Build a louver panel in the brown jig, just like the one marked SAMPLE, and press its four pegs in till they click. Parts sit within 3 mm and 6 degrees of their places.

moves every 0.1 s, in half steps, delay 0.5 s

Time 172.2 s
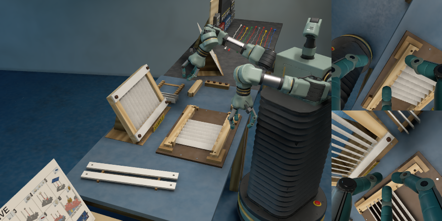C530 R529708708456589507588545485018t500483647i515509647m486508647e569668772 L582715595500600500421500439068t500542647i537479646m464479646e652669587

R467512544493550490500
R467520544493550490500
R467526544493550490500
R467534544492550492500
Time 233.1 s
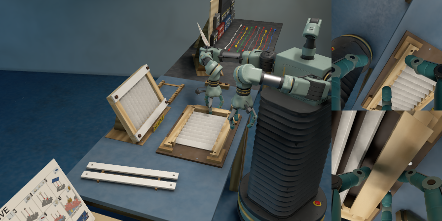C530 R567756699502600498537501593045t500462647i521514646m476514646e564702770 L582715595500600500421500439068t500542647i537479646m464479646e652668588

R503498503t500502500i500499500m500499500
Rt500499500i501500500m499500500
R504496502t500498500i502501500m498501500
R504482502t500497500i504502500m496502500
R502464501t500497500i505502500m495503500
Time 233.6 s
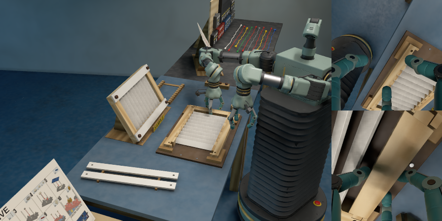C530 R567758699502600499537501593045t500462647i521513646m476514646e564702770 L582715595500600500421500439068t500542647i537479646m464479646e652668588

R502448501t500496499i511505500m492505500
R503442499t500498499
R503442499t500501500
R503450499t500504500i504502500
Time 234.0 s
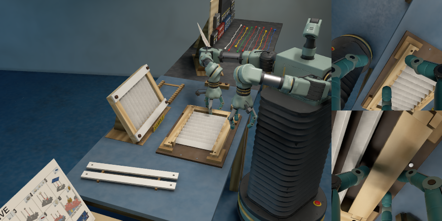C530 R567758700502600499537501593048t500459647i522514646m475515646e564702771 L582715595500600500421500439068t500542647i537479646m464479646e652668588

R503464499
hold
hold
hold
